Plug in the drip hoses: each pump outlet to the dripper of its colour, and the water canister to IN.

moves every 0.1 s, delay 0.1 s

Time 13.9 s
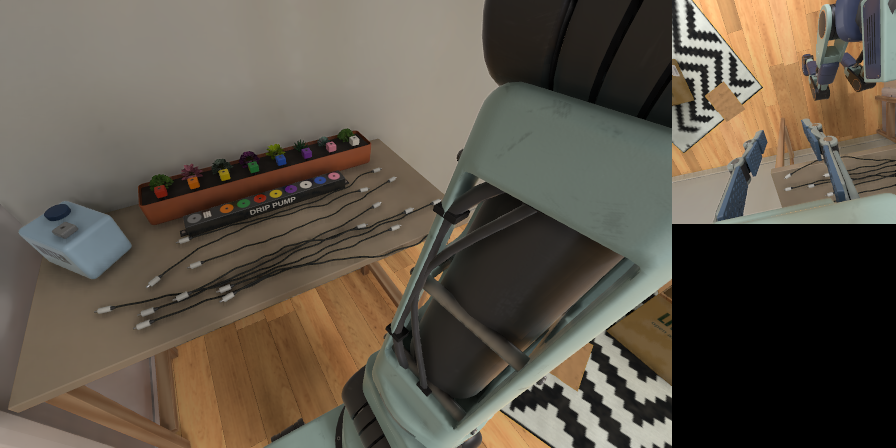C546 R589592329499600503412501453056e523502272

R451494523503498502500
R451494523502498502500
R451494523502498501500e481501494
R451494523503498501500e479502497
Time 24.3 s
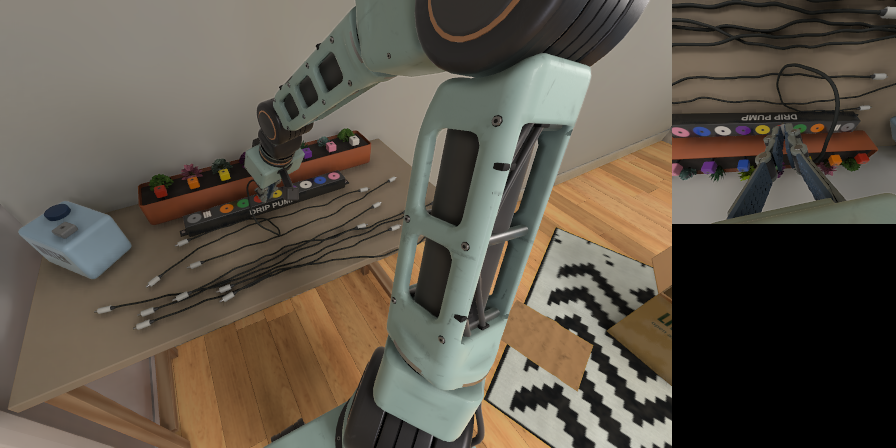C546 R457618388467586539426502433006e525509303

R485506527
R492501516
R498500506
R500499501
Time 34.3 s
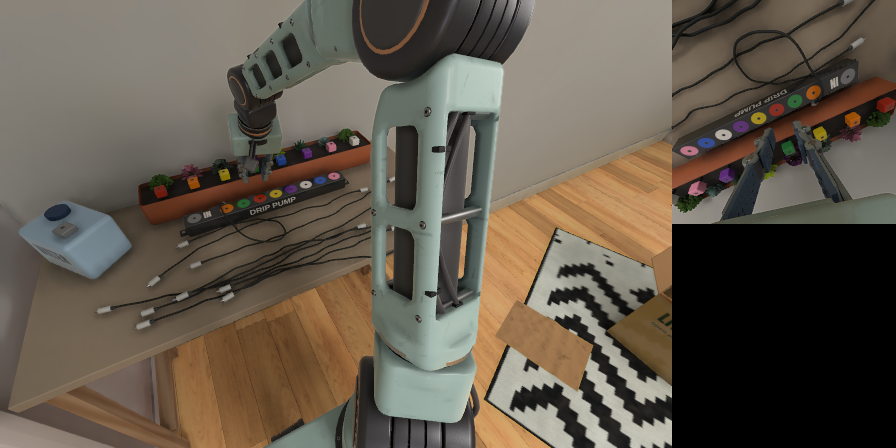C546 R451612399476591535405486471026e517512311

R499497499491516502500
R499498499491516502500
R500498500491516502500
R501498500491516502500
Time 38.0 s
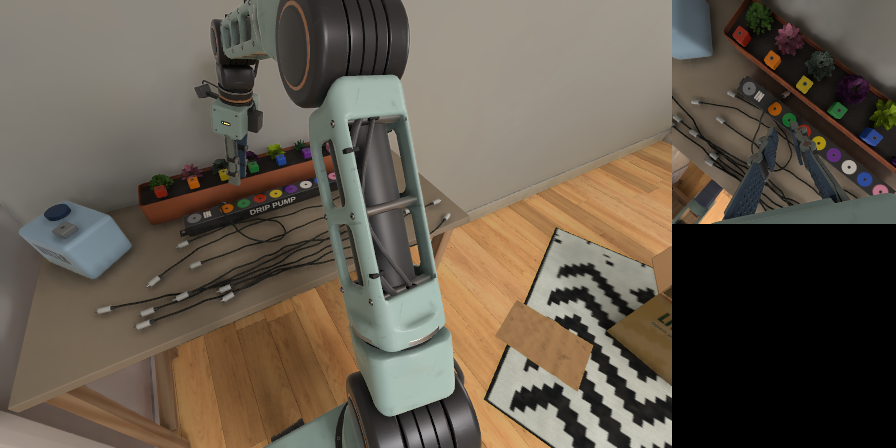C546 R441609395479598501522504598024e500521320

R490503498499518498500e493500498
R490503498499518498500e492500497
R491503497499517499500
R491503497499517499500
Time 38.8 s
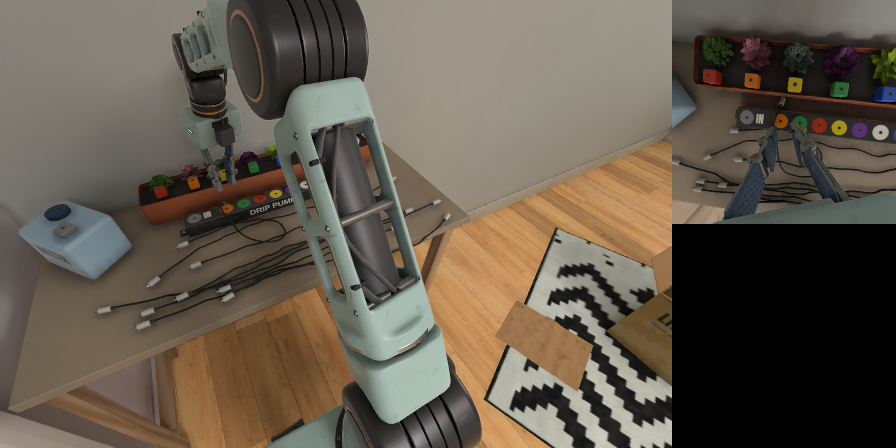C546 R433612393487599508570503571024e491521317

R492505497499515499500e458508479
R493504498499515499500e455512477
R494505500499515498500e452519478
R494506500499515498500e450527478
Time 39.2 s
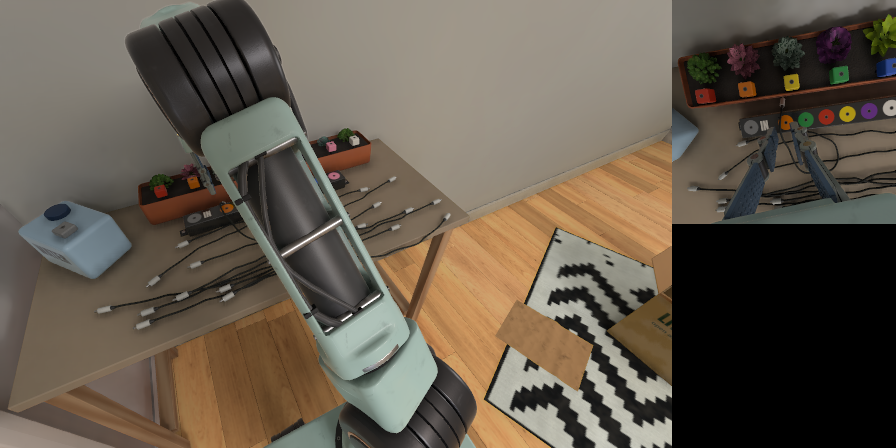C546 R429614392491599509585503552024e474524309

R495506500500516498500e448536479
R495506500500516498500e447547482
R495508501500514499500e455551489
R493509501500510499500e465551494
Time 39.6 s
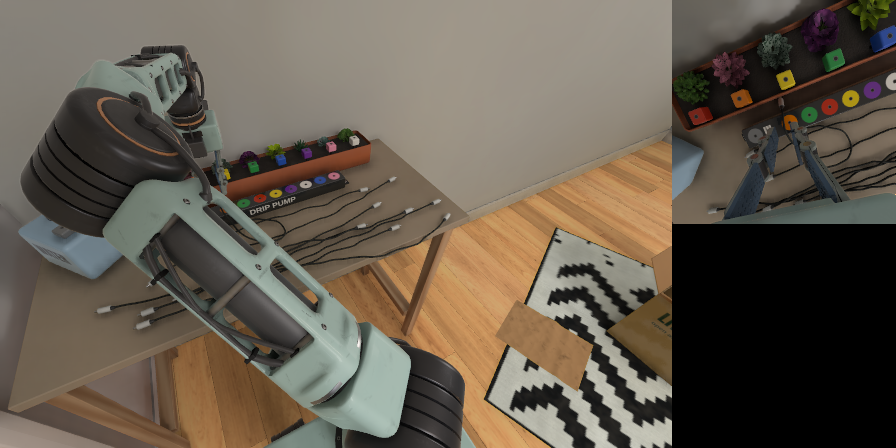C546 R426617392497599510596501528024e447546299

R495506500e480533498
Re494511500
hold
hold
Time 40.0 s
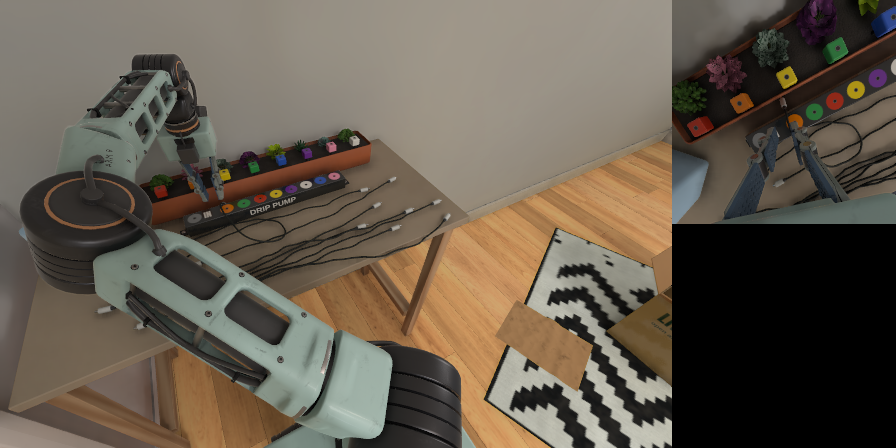C546 R424619391498599510597500522024e442554298

R501500501
hold
R501500501
hold
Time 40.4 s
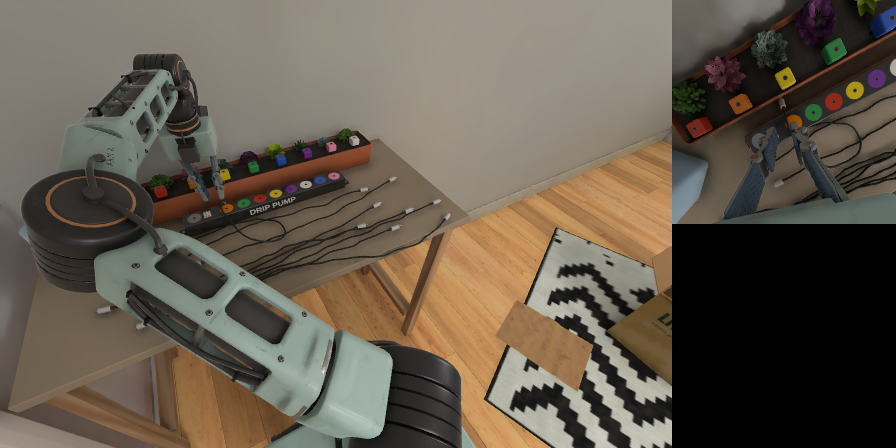C546 R424619392498599510598500522024e442554298

hold
hold
R501507502500500500495
R502513504500499500500
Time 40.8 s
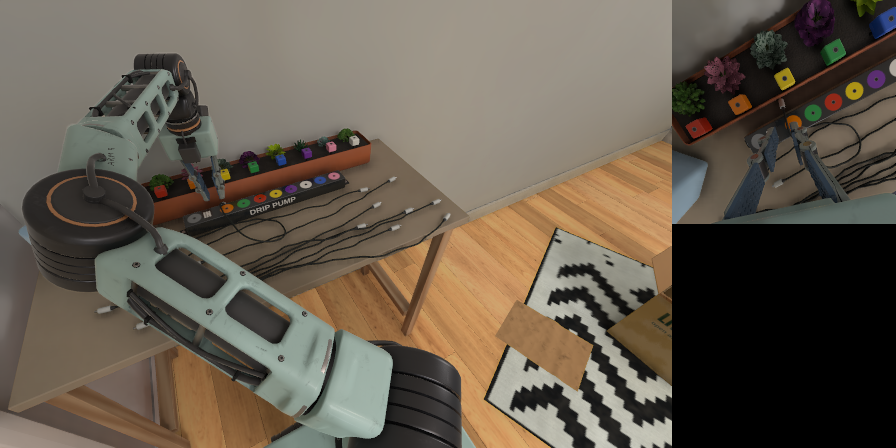C546 R424619392498599510597500522024e442554299

R503516504
R502515503500499500500
R501514502
R501512501
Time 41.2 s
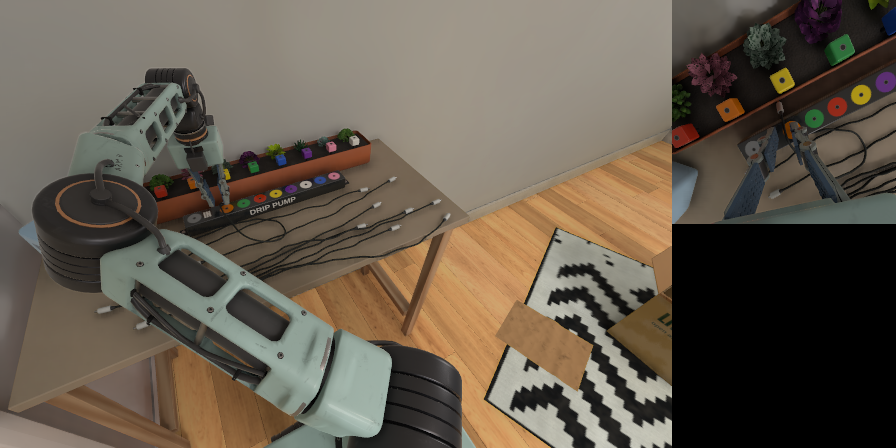C546 R425626394498599510597500524019e441557300

R500510500
R499507500
hold
R500502500
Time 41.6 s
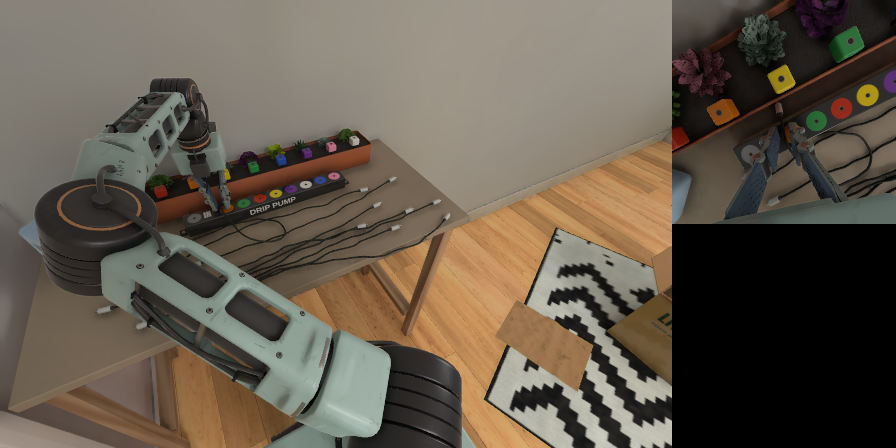C546 R425629394498599510597500524019e441558300

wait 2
R500502500500500500491
R500501500500500500491
R500501500500500500491
R500500500500500500489
hold
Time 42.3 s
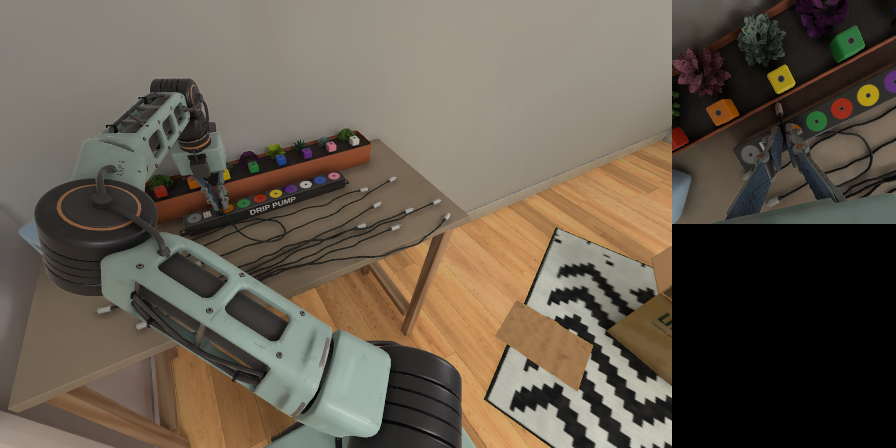C546 R425629394498599510597500524009e441558300

hold
hold
hold
hold
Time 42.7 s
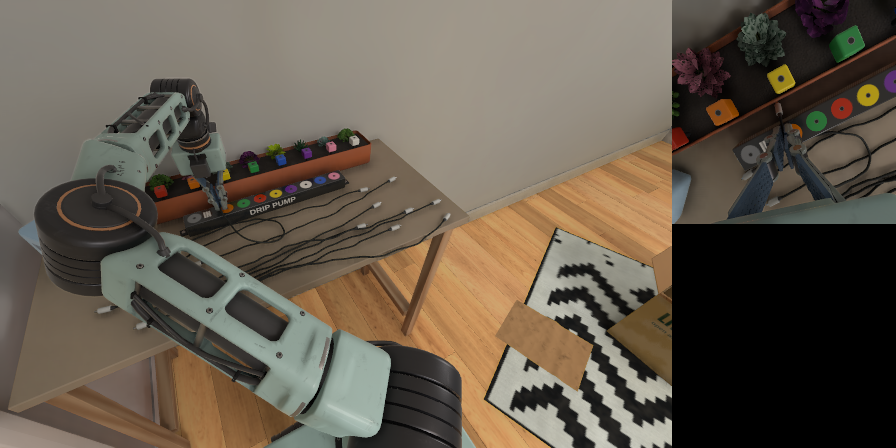C546 R425629394498599510597500524004e441558300

hold
R499500499
hold
hold
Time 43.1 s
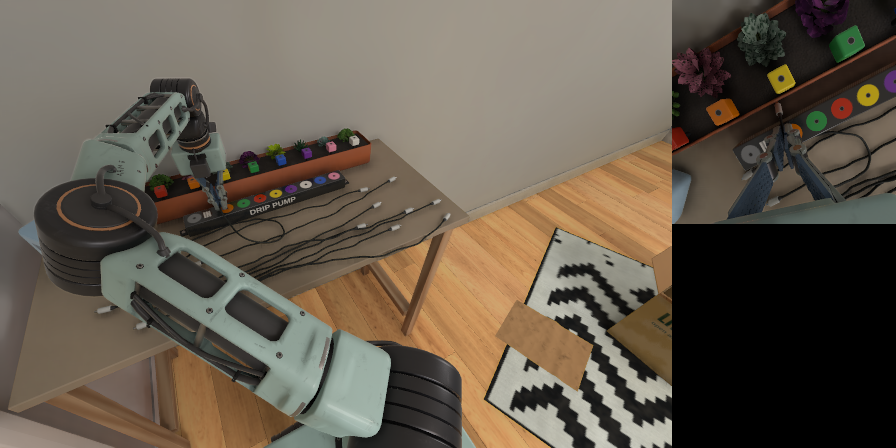C546 R425629394498599510597500524004e441558300

hold
R501490497500499500500e499499496
R502482493500497500500e501492493
R503482490500491500500e503487491
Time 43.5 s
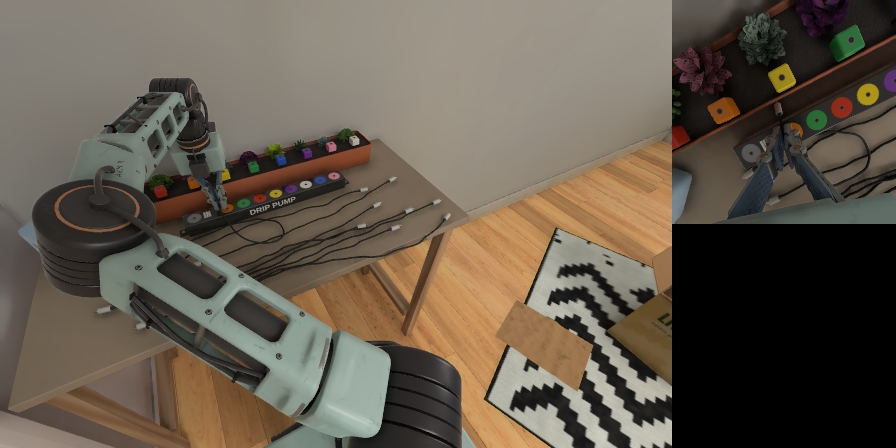C546 R425628393497599510597500524004e440557299

R504487490500485500500e503487491
R504491489500482500500
R505493488500481499500
R505494488500481499500
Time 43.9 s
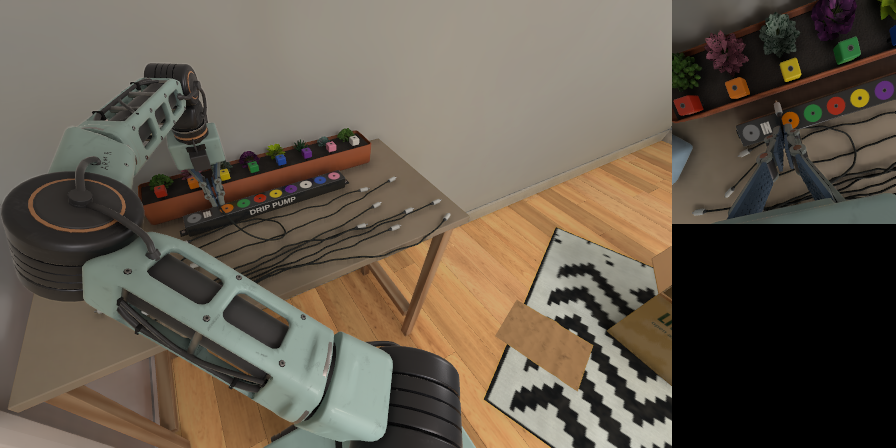C546 R427621388495599510590500543004e442551294

R505496487499482500500
R506497486499482500500
R506498487500482500500
R505499487500482499500e503491490
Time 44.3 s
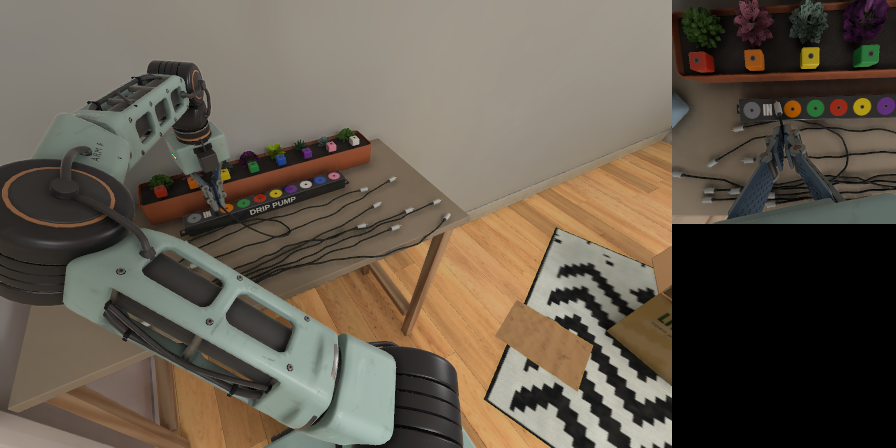C546 R429619382492599507572500569004e444544289

R506500486500481499500e503492491
R506501486499481500500e504491491
R507501487499482500500
R507503488500482500500
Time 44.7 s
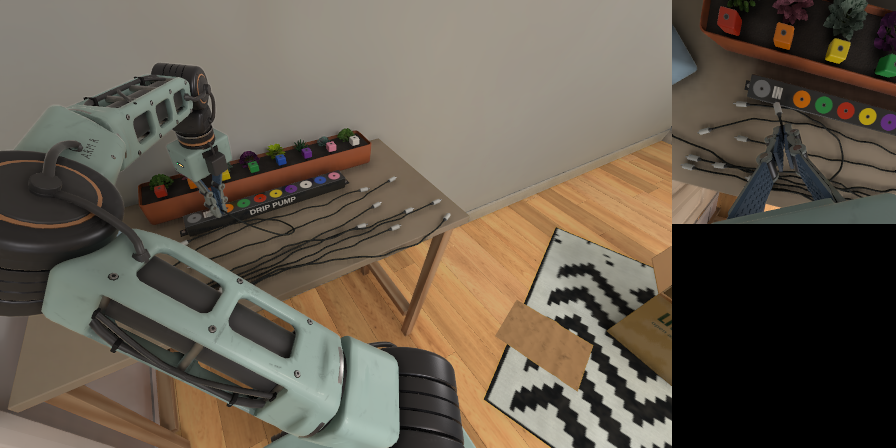C546 R432619377491599505552500585004e445541286

R507503487500481500500
R507503487500481500500
R507504488500481499500
R507505488500482499500
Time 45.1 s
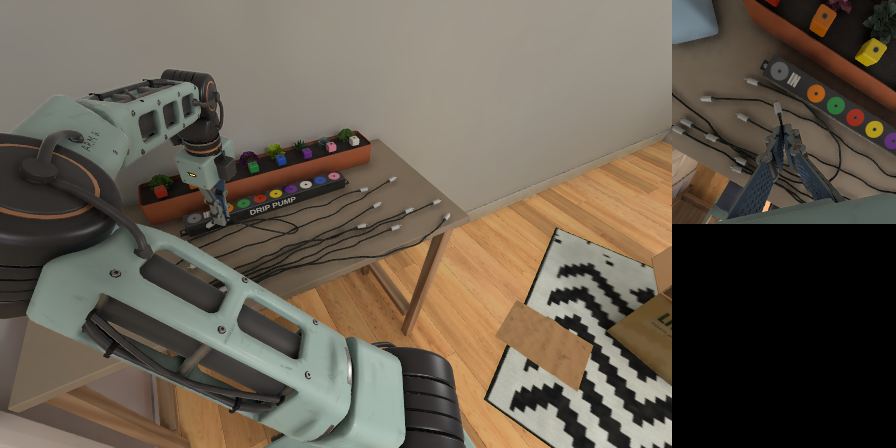C546 R435620371489599503526500596004e448536283

R507505489500482500500
R508505490500482500500e506493497
R509506489500481500500e505494497
R508506490500481500500
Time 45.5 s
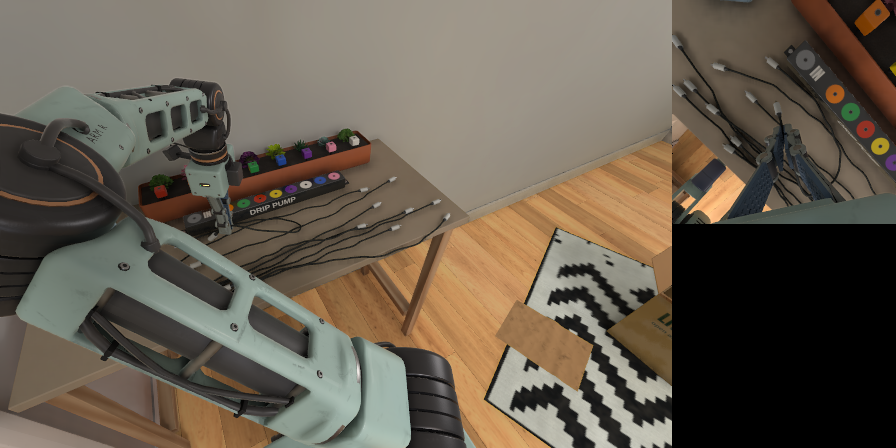C546 R438623366489599500498500600004e451532281

R508506490500482500500
R509507491500482499500
R508507491500482500500
R509508492499485500500
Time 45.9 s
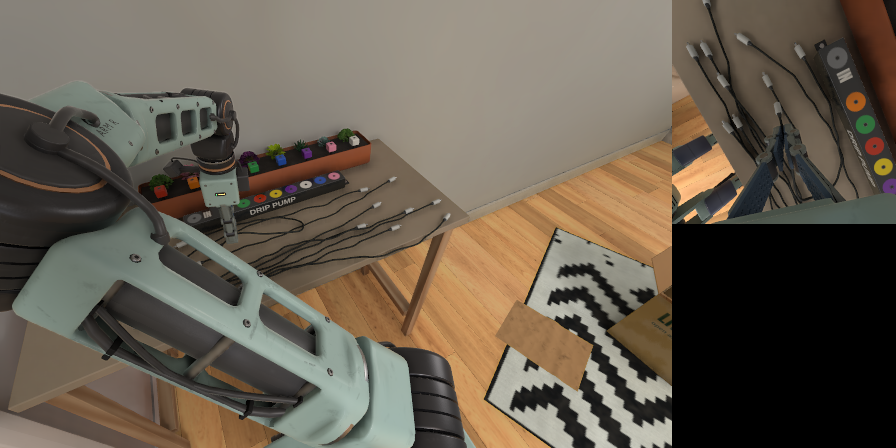C546 R442626362490599497470499595004e455529280

R508507494499490500500
R504504496500495500500
hold
hold
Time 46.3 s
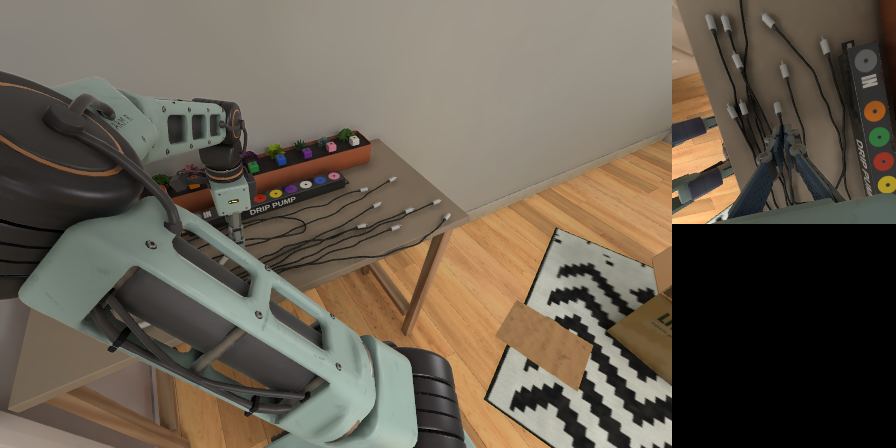C546 R445628359490599495455500589004e457527280

hold
hold
R501500500
hold
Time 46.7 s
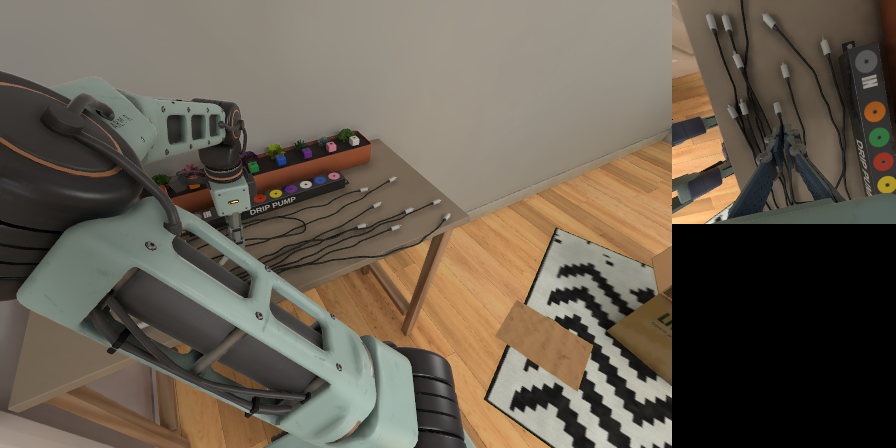C546 R445628359490599495455500589004e457527280

hold
hold
hold
hold
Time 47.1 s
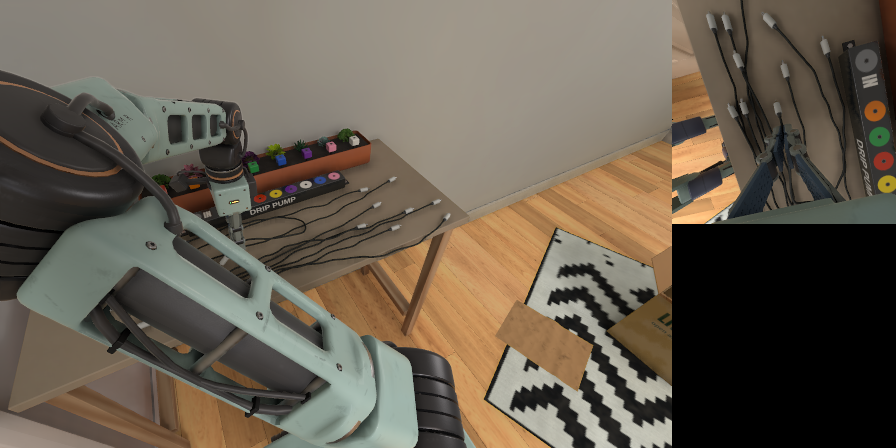C546 R445628359490599495455500589004e457526280

hold
hold
hold
R500506500
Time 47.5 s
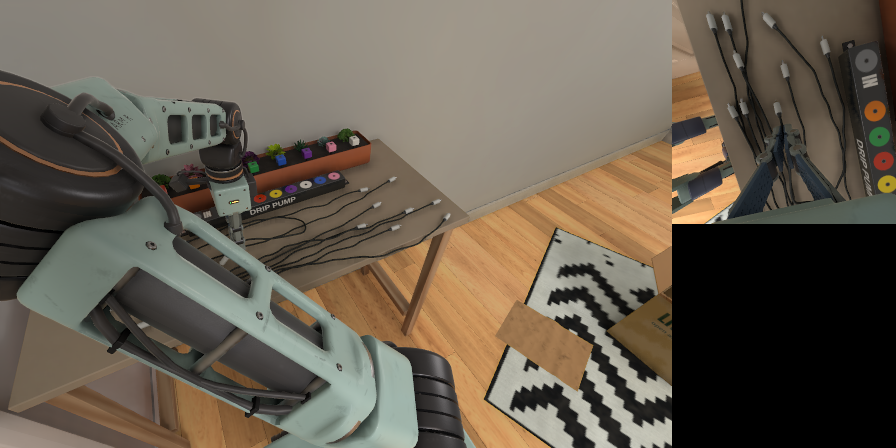C546 R445628359490599495455500589004e457526280

R500511500
R500514501e493508502
R500513500e492508502
R500513500e495506503
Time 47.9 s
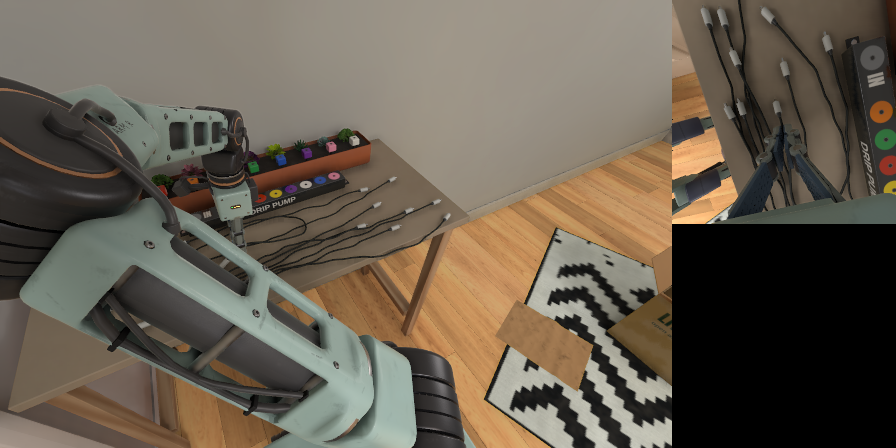C546 R445632359490599495455500589004e455528281

R500512500500500500511e496504503
R500508500e498503502
hold
hold
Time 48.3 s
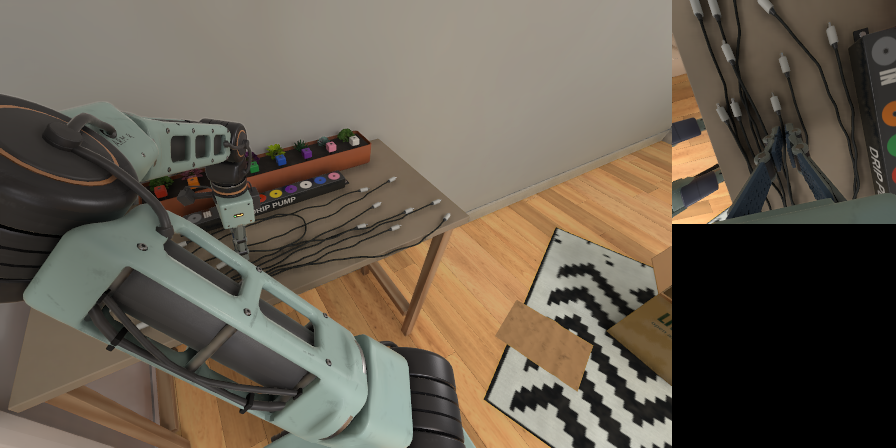C546 R445637359490599495455500589013e453530283

R500499500
R499494500499500502500
R498489499497500505517
R498490499495500509500
